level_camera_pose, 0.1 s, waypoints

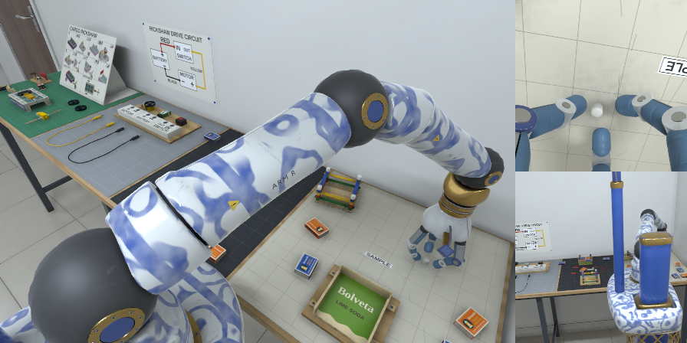R 388 575 436, -1 100 0, -52 -1 86, 30, tips 0 -23 147, 20 12 147, -19 12 147. Base. Camera 614, 0 61 79, 100 0 0
R597644359499600500448499586030t500500500i500500500m500500500 B500500500

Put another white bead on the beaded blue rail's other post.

R599646360500600501448499585031t500500501i500501499 B499499500
